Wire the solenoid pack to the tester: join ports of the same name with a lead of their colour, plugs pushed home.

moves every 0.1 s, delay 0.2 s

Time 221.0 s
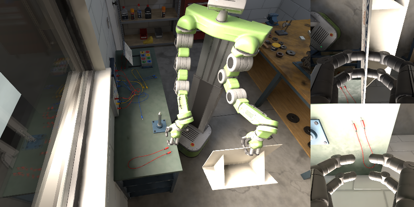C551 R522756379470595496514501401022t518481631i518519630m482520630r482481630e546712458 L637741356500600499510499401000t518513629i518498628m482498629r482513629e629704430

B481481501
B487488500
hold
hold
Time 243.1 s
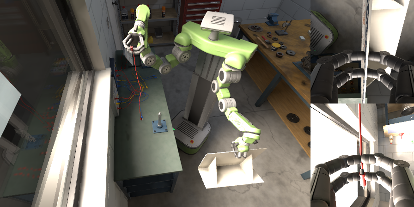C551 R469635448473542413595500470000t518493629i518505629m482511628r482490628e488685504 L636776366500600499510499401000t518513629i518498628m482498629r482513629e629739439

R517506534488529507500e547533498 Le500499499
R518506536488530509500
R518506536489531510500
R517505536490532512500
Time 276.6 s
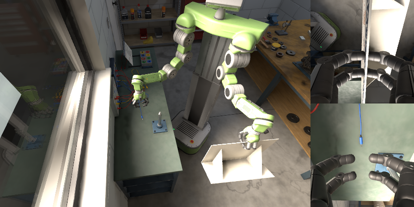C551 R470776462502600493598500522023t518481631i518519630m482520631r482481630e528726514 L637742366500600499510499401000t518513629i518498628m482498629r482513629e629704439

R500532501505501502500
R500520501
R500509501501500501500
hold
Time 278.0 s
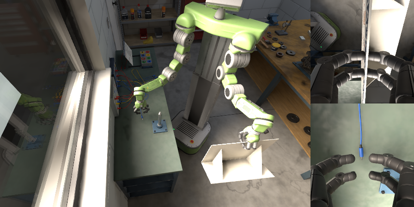C551 R469792462500600500598500521023t518481631i518519630m482520631r482481630e528730512 L637742366500600499510499401000t518513629i518498628m482498629r482513629e629704439

R496530512499497500500
R497533512500497500500
R498530509
R499524506499499501500
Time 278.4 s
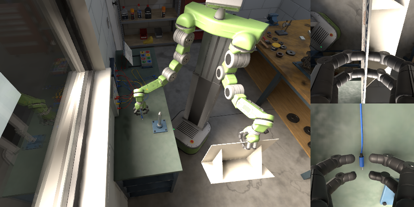C551 R468804466500600500597499525023t518481631i518519630m482520631r482481630e528733514 L637742366500600499510499401000t518513629i518498628m482498629r482513629e629704439

R500518503
R500512501
R500508501
R500505501500500500500
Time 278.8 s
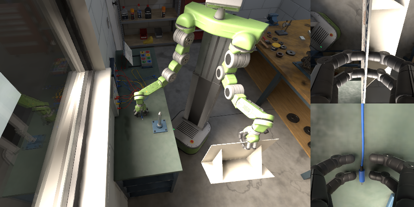C551 R467812467500600500597500526023t518481631i518519630m482520631r482481630e527734514 L637742366500600499510499401000t518513629i518498628m482498629r482513629e629704439

R500503501
hold
hold
Rt500502500i500498500m500498500r500502500
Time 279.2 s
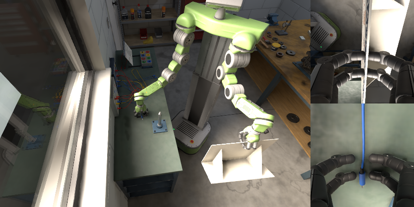C551 R467813467500600500597500526022t518481630i518519630m482519630r482481630e527734514 L637742366500600499510499401000t518513629i518498628m482498629r482513629e629704439

Rt500504500i500496500m500496500r500505500
hold
Rt500503501i500496501m500496501r500504501
Rt500502501i500496501m500496501r500504501
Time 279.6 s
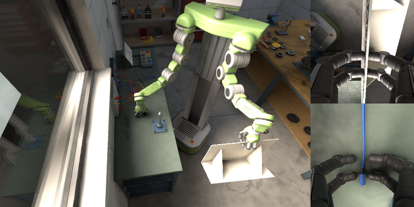C551 R467813467500600500597500526016t518484630i518516630m482516630r482485630e527734514 L637742366500600499510499401000t518513629i518498628m482498629r482513629e629704439

Rt500503501i500496501m500496501r500504501
Rt500503500i500495500m500495500r500505500
Rt500504500i500495500m500501500r500500499
Rt500504500i500495500m500501500
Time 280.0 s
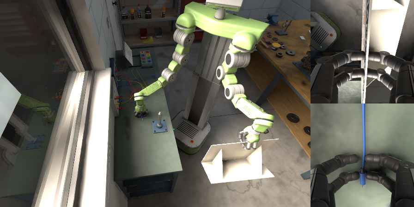C551 R467813467500600500597501526008t518488631i518511631m482513631r482488631e527734514 L637742366500600499510499401000t518513629i518498628m482498629r482513629e629704439

Rt500504500i500495500
Rt500503500i500495500
Rt500504500
Ri500498500
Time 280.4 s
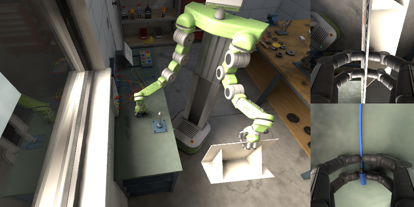C551 R467813467500600500597500526000t518491631i518508631m482514630r482487630e527734514 L637742366500600499510499401000t518513629i518498628m482498629r482513629e629704439

Rt500507495i500488492m500487493r500512494
Rt500515488i500476481m500475483r500524484
Rt500521482i500469471m500469474r500531475
hold
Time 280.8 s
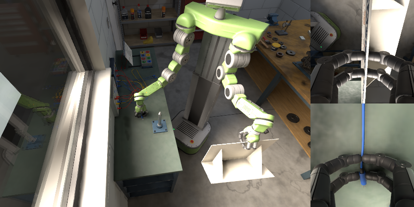C551 R467813467500600500597500526000t518493630i518507630m482511629r482489629e527734514 L637742366500600499510499401000t518513629i518498628m482498629r482513629e629704439

Ri500470474m500471477
Rt501520484
hold
hold
hold
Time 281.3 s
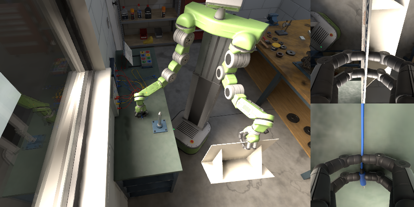C551 R467813467500600500597500526000t519493629i518506629m482510629r482489629e527734514 L637742366500600499510499401000t518513629i518498628m482498629r482513629e629704439

R501498502
R501494502
R500484502
R500475501
R500463501
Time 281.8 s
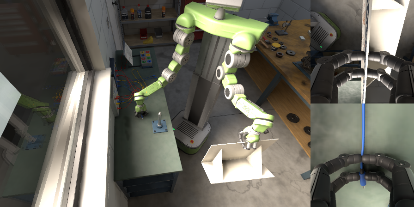C551 R467811467500600500597500526000t519493630i518506629m482510629r482489629e528734514 L636742366500600499510499401000t518513629i518498628m482498629r482513629e629704439

R500454501
R500445501
R500441501
R499439502500501499500
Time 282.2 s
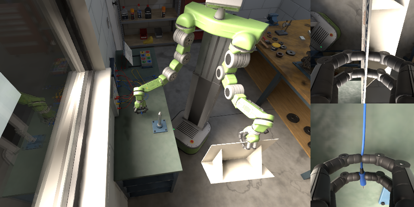C551 R467793468499600499597501526000t519493630i518506629m482510629r482489629e529731515 L637742366500600499510499401000t518513629i518498628m482498629r482513629e629704439

R497442503500504499500
R493451507500511499500
R488462513500518499500i500470473
R482476520500527499500
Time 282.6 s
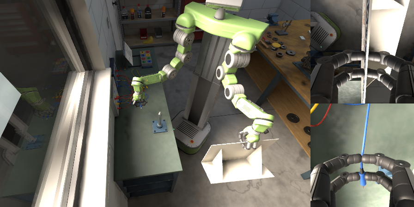C551 R466770468499600499598501519000t519493630i518506629m482510629r482489629e527724514 L637742366500600499510499401000t518513629i518498628m482498629r482513629e629704439

R477486524500535499500
R473494527499541500500
R471497529499543500500
R471498530499544501500
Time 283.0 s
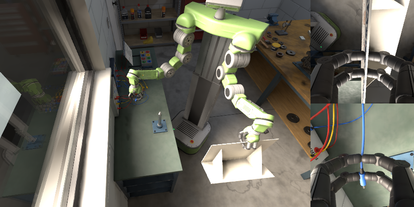C551 R457763477500600498596500473000t519493630i518506629m482510629r482489629e522722515 L637742366500600499510499401000t518513629i518498628m482498629r482513629e629704439

R471498529499545501500
R472499529499544501500
R473500528500543501500
R475503525500538501500
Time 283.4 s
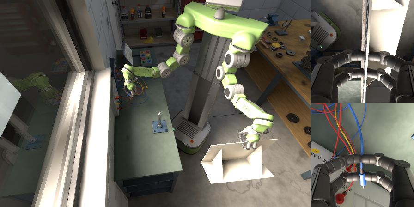C551 R445762489498600497561499421000t519493630i518506629m482510629r482489629e515723518 L636742366500600499510499401000t518513629i518498628m482498629r482513629e629704439

R477506520500531501500
R482509514500522501500
R487510509500514501500
R493510505500507501500
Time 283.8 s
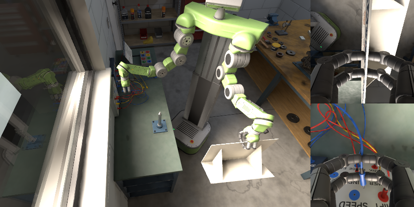C551 R435765497496600499520500402000t519493630i518506629m482510629r482489629e509724519 L636742366500600499510499401000t518513629i518498628m482498629r482513629e629704439

R496507502
hold
hold
R501500501
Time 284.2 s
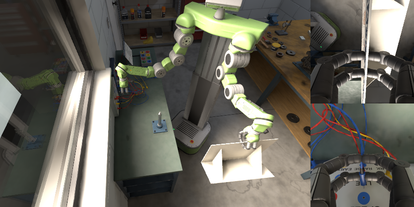C551 R433768498495600499514500401000t519493630i518506629m482510629r482489629e507725519 L636742366500600499510499401000t518513629i518498628m482498629r482513629e629704439

hold
R500500501
R496499499500502500500
R491499498500504500500
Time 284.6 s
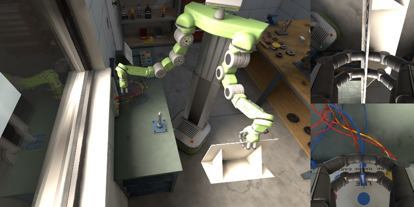C551 R433768498495600499514500401000t519493630i518506629m482510629r482489629e508725519 L636742366500600499510499401000t518513629i518498628m482498629r482513629e629704439

R489499497499505500500
R488499498499504500500
R490499499
R493499500500501500500
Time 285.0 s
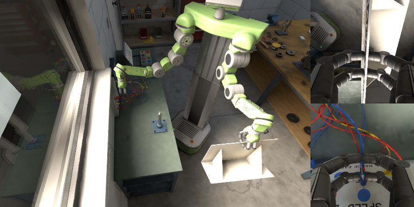C551 R429768497496600499508499400000t519493630i518506629m482510629r482489629e504723518 L636742366500600499510499401000t518513629i518498628m482498629r482513629e629704439

R495499500
R495499500
R495498500500500501500
R494497500
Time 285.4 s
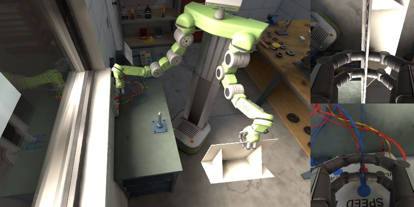C551 R426768496496600499508499400000t519493630i518506629m482510629r482489629e501722517 L636742366500600499510499401000t518513629i518498628m482498629r482513629e629704439

R494497500
R494498500
R494498500
R493498500m500471476
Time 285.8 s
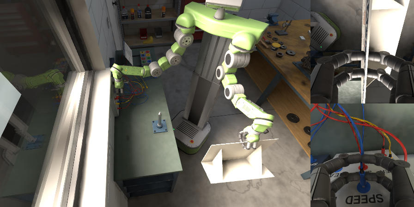C551 R423768496495600499508500400000t519493630i518506629m482510629r482489629e499721517 L637742366500600499510499401000t518513629i518498628m482498629r482513629e629704439

R492498500
R491497500
R490497500
R489498500
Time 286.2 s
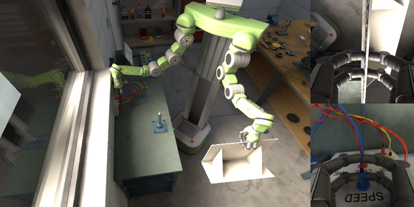C551 R422768496495600499507500400000t519493630i518506629m482510629r482489629e497720517 L637742366500600499510499401000t518513629i518498628m482498629r482513629e629704439

R492499500
hold
R492498500
R493498500
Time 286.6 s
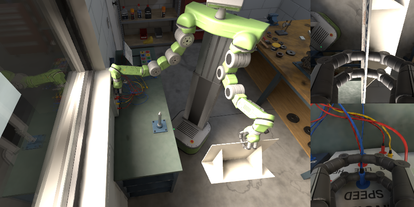C551 R421768496495600499507500400000t519493630i518506629m482510629r482489629e496719516 L637742366500600499510499401000t518513629i518498628m482498629r482513629e629704439

R497498501
R501499502
R502499501
hold
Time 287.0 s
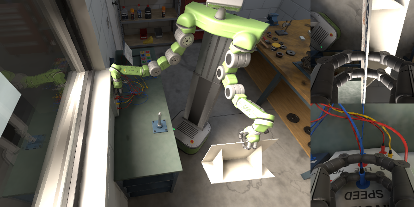C551 R421768496495600499507500400000t519493630i518506629m482510629r482489629e497720517 L637742366500600499510499401000t518513629i518498628m482498629r482513629e629704439

hold
hold
hold
hold
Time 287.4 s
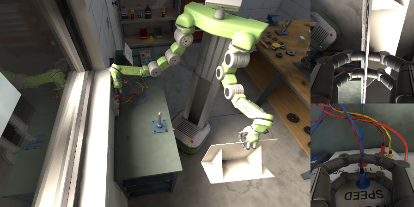C551 R422768496495600499508500400000t519493630i518506629m482510629r482489629e498720517 L636742366500600499510499401000t518513629i518498628m482498629r482513629e629704439

R502499501
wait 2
Rt499520483i500470474m500471477r500529477
Rt499514489i500478483m500478485r500522485
Rt500499497i500497496m500494496r500506496
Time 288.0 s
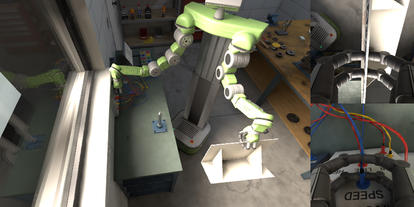C551 R422768496495600499508500400000t519493630i518505629m482510629r482489629e498720517 L636742366500600499510499401000t518513629i518498628m482498629r482513629e629704439

Rt500489500i500512501m500507501r500493501
Rt500488501i500515502m500510502r500492502
Rt499489502i500515503m500510502r500491502
Rt500496501i500507501m500505501r500495501
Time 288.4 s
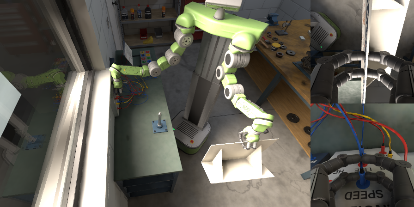C551 R422767496495600499508500400008t519487629i518510629m482513629r482486629e498720517 L636742366500600499510499401000t518513629i518498628m482498629r482513629e629704439

Ri500501500m500501500r500499500
Rt500501500
hold
R501499501m500499500
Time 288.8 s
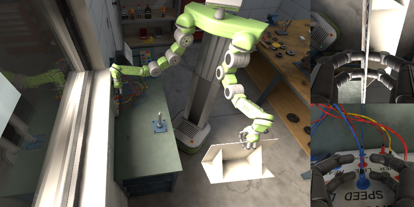C551 R422768496495600499508500400023t518480631i518519631m482520631r482480631e498720517 L636742366500600499510499401000t518513629i518498628m482498629r482513629e629704439

R502496501
R504493502
R509490504500497500500
R516489508500493499500
R525488515500487499500
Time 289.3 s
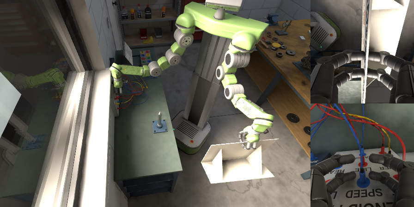C551 R423765496495600499509500400023t518480631i518519631m482519631r482480631e499720517 L636742366500600499510499401000t518513629i518498628m482498629r482513629e629704439

R534491522500481499500
R541498530500474499500
R544506536501469499500
R543515540501465499500
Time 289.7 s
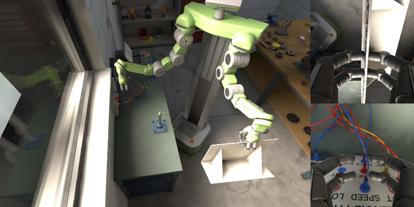C551 R436762504496600498534500406023t518480631i518519631m482519631r482480631e510724522 L636742366500600499510499401000t518513629i518498628m482498629r482513629e629704439

R540522542501463498500
R536527544501461498500
R533530545502460498500
R532532545502460499500
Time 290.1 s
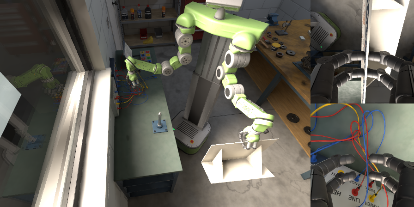C551 R452770521498600497576500435023t518480631i518519631m482519631r482480631e527728529 L637742366500600499510499401000t518513629i518498628m482498629r482513629e629704439

R533532545502460500500
R534530545501460500500
R534527543501460500500
R532523537502464500500
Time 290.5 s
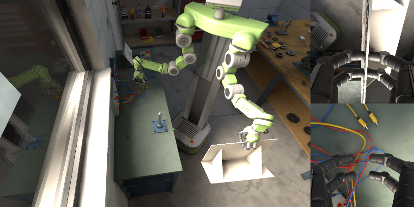C551 R466783539500600498599500486023t518480631i518519631m482519631r482480631e542731532 L636742366500600499510499401000t518513629i518498628m482498629r482513629e629704439

R527518530502469500500
R519512522502478500500
R512508515501486500500
R506504507501493500500
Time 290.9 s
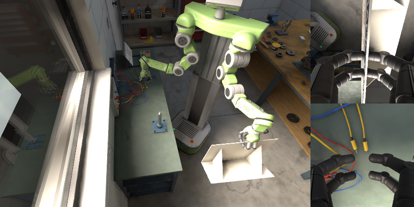C551 R477791552500600500595500532023t518480631i518519631m482519631r482480631e551732531 L637742366500600499510499401000t518513629i518498628m482498629r482513629e629704439

hold
hold
hold
hold
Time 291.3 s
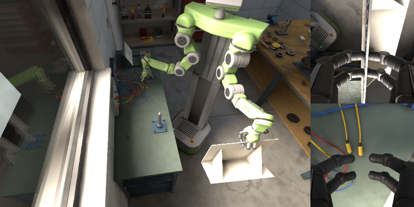C551 R478792553500600501593500536023t518480631i518519631m482519631r482480631e552732531 L636742366500600499510499401000t518513629i518498628m482498629r482513629e629704439

hold
R500501502
R499501502
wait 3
R500505503499499500500e499495500 Le500501500
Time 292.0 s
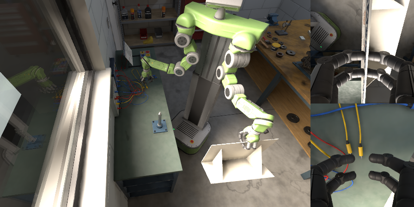C551 R478792553500600501593500536023t518480631i518519631m482519631r482480631e551732531 L636742366500600499510499401000t518513629i518498628m482498629r482513629e629704439

R498512506
R496522510500498500500
R494529513500497500500
R495531513500497500500
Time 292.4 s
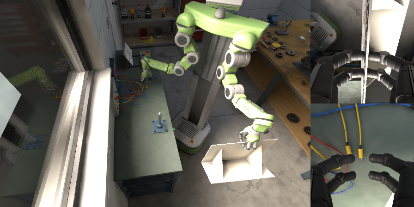C551 R477797555500600500593500537023t518480631i518519631m482519631r482480631e550731531 L637742366500600499510499401000t518513629i518498628m482498629r482513629e629704439

R496529510500498501500
R500523507500499501500
R503516504
R505510503
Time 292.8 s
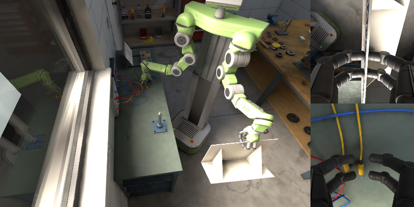C551 R476809559501600500592500540023t518480631i518519631m482519631r482480631e546734533 L636742366500600499510499401000t518513629i518498628m482498629r482513629e629704439

R507507503
R508504504
R508504504
R508505504
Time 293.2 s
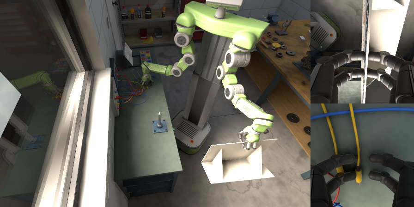C551 R478812560500600500592500540023t518480631i518519631m482519631r482481631e548734532 L637742366500600499510499401000t518513629i518498628m482498629r482513629e629704439

R506505503
R504503503
R502503502
hold
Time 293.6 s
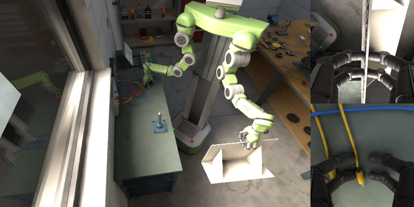C551 R480813561500600500592500540022t518481631i518519630m482519630r482481631e549735532 L637742366500600499510499401000t518513629i518498628m482498629r482513629e629704439

hold
hold
Rt500502500i500498500m500498500r500503500
Rt500504500i500496500m500495500r500505500
Rt500504500i500496500
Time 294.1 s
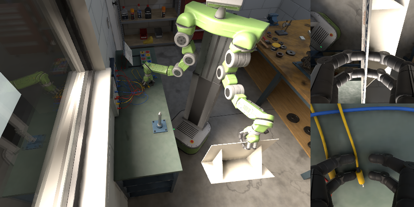C551 R480813561500600500592500540022t518481630i518519630m482519630r482481630e549735532 L637742366500600499510499401000t518513629i518498628m482498629r482513629e629704439

Rt500504501i500496501m500496501r500504501
Ri500496501m500496501r500504501
Rt500503501i500496501m500496501r500504501
Rt500503500i500495500m500500501r500500501
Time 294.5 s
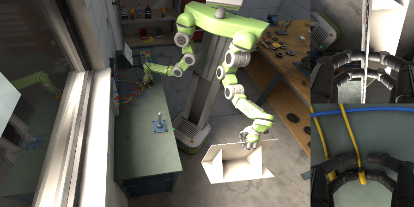C551 R480813561500600500592500540012t518486630i518514630m482514630r482486630e549735532 L637742366500600499510499401000t518513629i518498628m482498629r482513629e629704439

Rt500504500i500495500m500501500r500499500
Rt500504500i500495500
Rt500504500i500495500
Rt500504500i500495500
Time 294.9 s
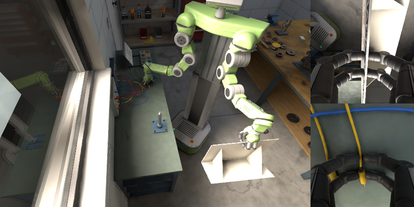C551 R480813561500600500592500540003t518490631i518508630m482513630r482487630e549735532 L637742366500600499510499401000t518513629i518498628m482498629r482513629e629704439

Rt500504500i500495500
Rt500503497i500494496m500494497r500506497
Rt500512491i500481486m500481488r500519488
Rt500519484i500472475m500472478r500529478
Rt500521483i500470472m500471475r500530475
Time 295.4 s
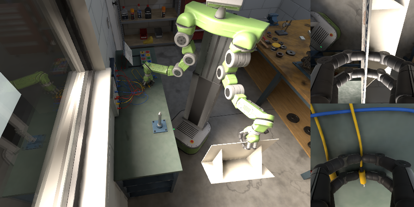C551 R480813561500600500592500540000t518492630i518506630m482512630r482488630e549735532 L637742366500600499510499401000t518513629i518498628m482498629r482513629e629704439

Ri500470473m500471477r500530476
Rt500518486i500472475r500529477
hold
hold
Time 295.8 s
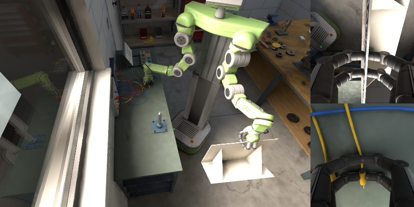C551 R480814561500600500592500540000t518495628i518504628m482510628r482490628e549735532 L637742366500600499510499401000t518513629i518498628m482498629r482513629e629704439

R501498501
R501494501
R499488502498502500500
R498481502497505499500
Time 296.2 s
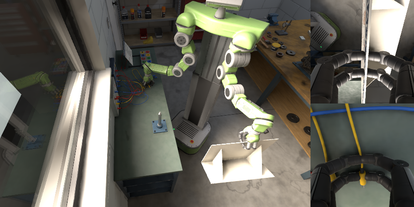C551 R481813561500600500592500540000t517495628i518504628m482510628r482490628e550735531 L637742366500600499510499401000t518513629i518498628m482498629r482513629e629704439

R498472503494510498500
R497465505491514497500
R496457508486520497500
R494450509483525497500
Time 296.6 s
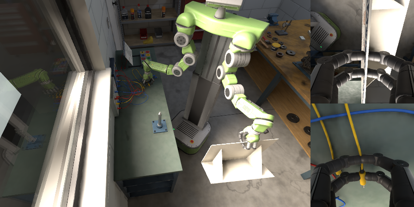C551 R480804562501600494595501531000t517495628i518504628m482510628r482490628e547732533 L636742366500600499510499401000t518513629i518498628m482498629r482513629e629704439

R494445510480530498500
R494443510479534500500
R495441510480537503500
R496439509482538505500
